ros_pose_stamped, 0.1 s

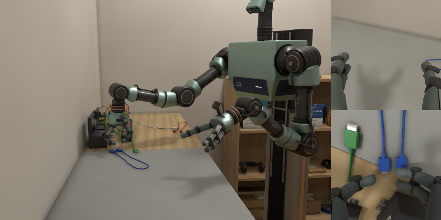R 667 -215 832, 3 -6 -100, 99 16 2, 30, tips 0 -24 130, 12 23 130, -12 23 131. L 532 236 940, 91 0 -41, 0 -100 0, 126, tips 0 75 145, 12 -74 147, -12 -74 147. Base. Camera 1064 1163 1228, -41 -90 -17, -91 42 -1
right_pose: {position: {x: 0.6674, y: -0.2149, z: 0.8318}, orientation: {x: 0.647, y: 0.762, z: -0.014, w: 0.032}}
right_gripper: {position: 0.0303}
right_thumb: {thumb_x: 0.0000, thumb_y: -0.0245, thumb_z: 0.1297}
right_index: {index_x: 0.0115, index_y: 0.0227, index_z: 0.1303}
right_middle: {middle_x: -0.0115, middle_y: 0.0232, middle_z: 0.1306}
left_pose: {position: {x: 0.5319, y: 0.2363, z: 0.9402}, orientation: {x: 0.841, y: 0.001, z: 0.542, w: 0.001}}
left_gripper: {position: 0.1261}
left_thumb: {thumb_x: 0.0000, thumb_y: 0.0751, thumb_z: 0.1455}
left_index: {index_x: 0.0115, index_y: -0.0741, index_z: 0.1465}
left_middle: {middle_x: -0.0115, middle_y: -0.0741, middle_z: 0.1465}
base: {forward: 0.0000, left: 0.0000, turn_left: 0.000}

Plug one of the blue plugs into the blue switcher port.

right_pose: {position: {x: 0.6672, y: -0.2153, z: 0.8307}, orientation: {x: 0.646, y: 0.762, z: -0.019, w: 0.033}}
right_gripper: {position: 0.0301}
right_thumb: {thumb_x: 0.0000, thumb_y: -0.0244, thumb_z: 0.1297}
right_index: {index_x: 0.0115, index_y: 0.0228, index_z: 0.1300}
right_middle: {middle_x: -0.0115, middle_y: 0.0237, middle_z: 0.1305}
left_pose: {position: {x: 0.5319, y: 0.2364, z: 0.9402}, orientation: {x: 0.841, y: 0.001, z: 0.541, w: 0.001}}
base: {forward: 0.0000, left: -0.0001, turn_left: 0.000}
